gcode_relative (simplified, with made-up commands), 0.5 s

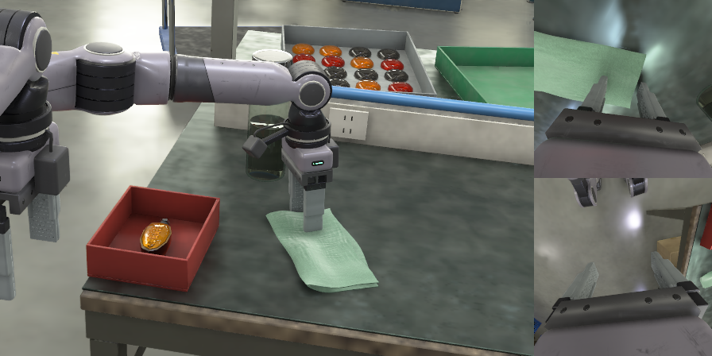R 339 37 978, 0 0 -100, 0 100 0, 94. L 555 556 774, 7 0 -100, -45 89 -3, 54. Camera 668 -635 1441, -13 88 -45, 98 18 6

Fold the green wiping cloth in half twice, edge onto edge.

T2 G91 G1 X2.5 Y-4.2 Z-1.3 A-0.4 B-0.1 C0.1 S43.7
